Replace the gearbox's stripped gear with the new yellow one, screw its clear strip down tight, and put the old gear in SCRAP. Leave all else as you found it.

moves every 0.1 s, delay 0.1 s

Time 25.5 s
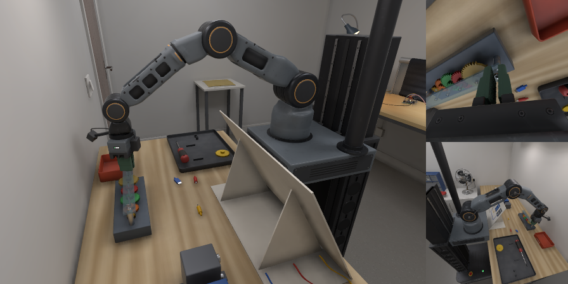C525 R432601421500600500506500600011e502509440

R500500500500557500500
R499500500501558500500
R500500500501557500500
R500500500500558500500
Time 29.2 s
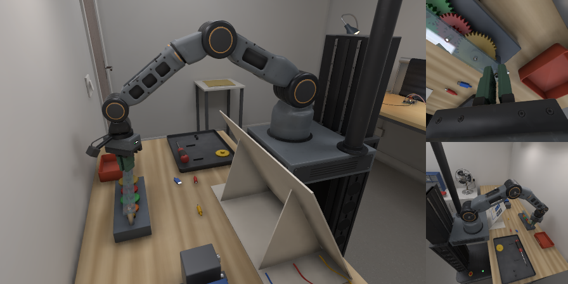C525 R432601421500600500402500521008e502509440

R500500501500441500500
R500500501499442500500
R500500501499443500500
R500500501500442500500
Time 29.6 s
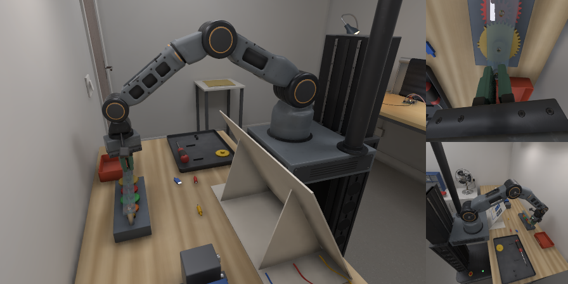C525 R432601421500600500422500438008e502509440

R500500501500441500500
R500500501500442500500
R500500501500443500500
R500500501500443500500
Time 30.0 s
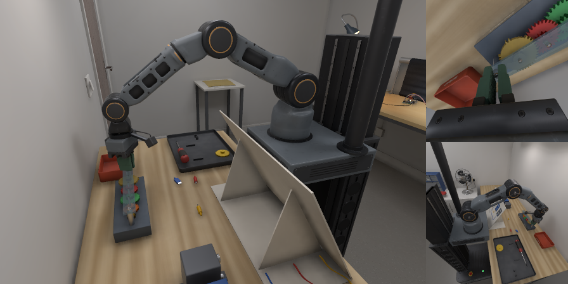C525 R432601421500600500510500400008e502509440

R500500501500442500500
R500500501500442500500
R500500501500442500500
R500500501500442500500
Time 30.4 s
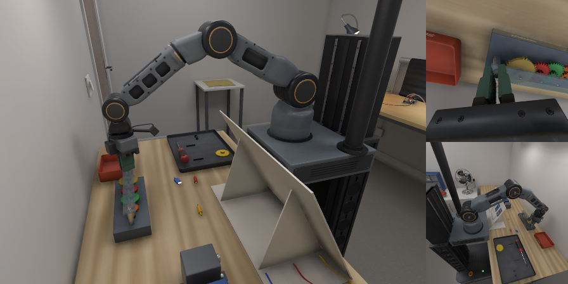C525 R432601421500600500583500444008e502509440

R500500501500443500500
R500500501499442500500
R500500501499441500500
R500500501500442500500
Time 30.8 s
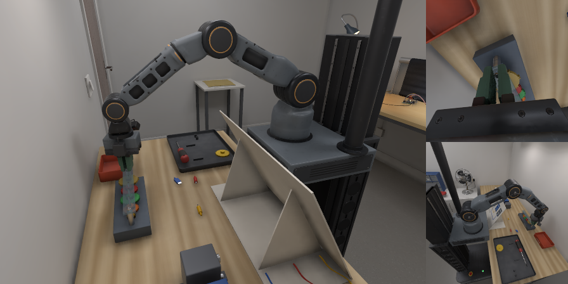C525 R432601421500600500598500518008e502509440

R500500501500442500500
R500500501500442500500
R500500501500442500500
R500500501500446500500
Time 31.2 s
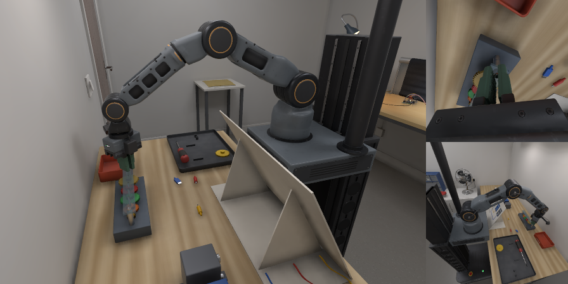C525 R432601421500600500549500587008e502509440

R500500501500467500500
R500500501500488500500
hold
hold
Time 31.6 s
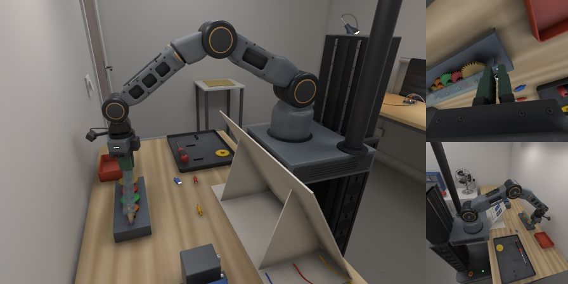C525 R432601421500600500498500600008e502509440

R500500501500501500508
R500500501500506500500
R500500501500526500500
R500500501500547500500
R500500500501557500500
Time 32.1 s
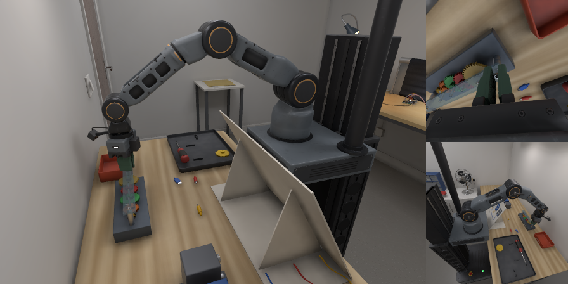C525 R432601421500600500515500599013e502509440

R500500499501559500500
R500500499501557500500
R500500500500558500500
R500500500500558500500
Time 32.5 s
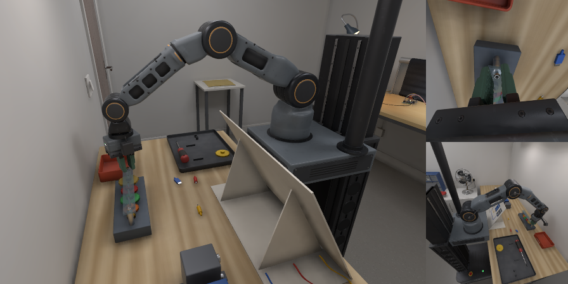C525 R432601421500600500585500552016e502510440

R500500501501557500500
R500500500501558500500
R500500500500559500500
R500500500500558500500
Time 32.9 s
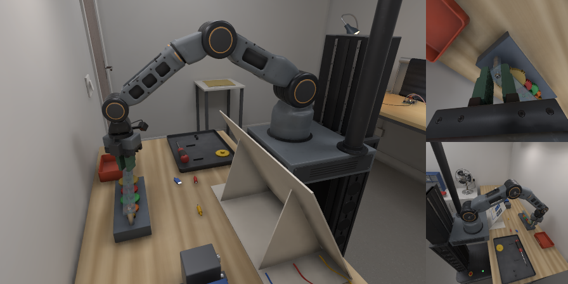C525 R432601421500600500590500457016e502509440

R500500500501558500500
R500500500501558500500
R500500500500557500500
R500500500500558500500
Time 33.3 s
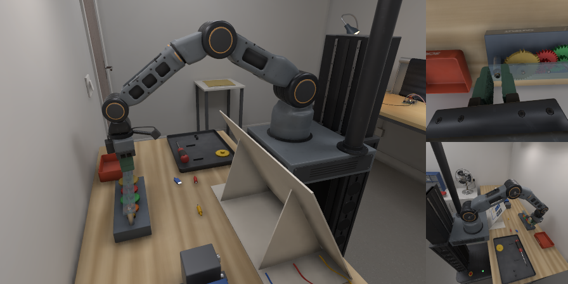C525 R432601421500600500534500406016e502510440

R500500500500559500500
R500500500500558500500
R500500500501557500500
R500500500501557500500
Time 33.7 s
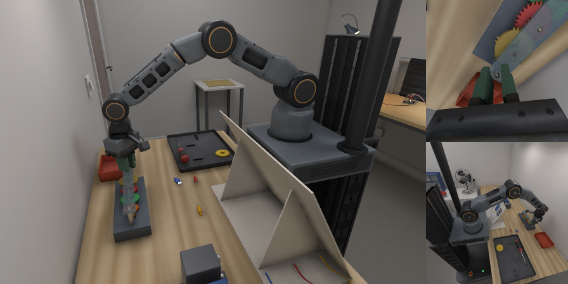C525 R432601421500600500439500421016e502510440

R500500500500557500500
R500500500500558500500
R500500500500558500500
R500500500501558500500
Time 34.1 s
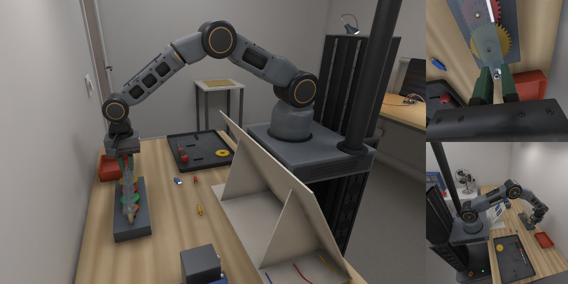C525 R432601421500600500401500485016e502510440

R500499500501558500500
R500500500500558500500
R500500500500554500500
R500500500501533500500
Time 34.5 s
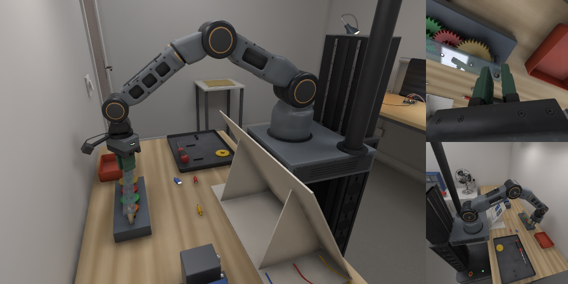C525 R432601421500600500426500567016e502510440

R500500500501511500500
hold
hold
R500500500500499500491
R500500500499495500500
